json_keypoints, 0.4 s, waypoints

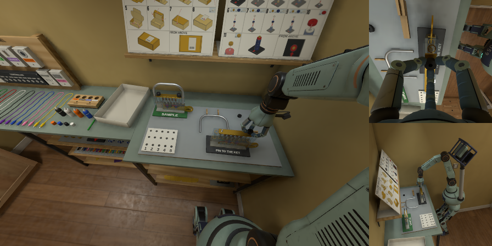R 392 -58 184, 1 0 -100, -89 46 -1, 20, tips 0 -18 146, 16 9 145, -15 9 145. Base. Camera 47 217 665, 60 6 -80, 10 -100 0
{"arm": {"points": [390.9, -57.6, 304.4, 409.4, -66.9, 184.5, 374.1, -48.4, 184.2], "thumb": [0.0, -17.7, 145.7], "index": [16.3, 9.4, 145.4], "middle": [-15.1, 8.7, 145.1]}, "base": [0.0, 0.0, 0.000]}

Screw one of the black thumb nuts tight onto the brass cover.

{"arm": {"points": [391.0, -57.1, 299.0, 403.1, -63.0, 179.1, 380.7, -51.3, 178.9], "thumb": [0.0, -2.5, 138.5], "index": [0.0, -2.3, 135.4], "middle": [0.9, -3.3, 135.1]}, "base": [0.0, 0.1, 0.000]}
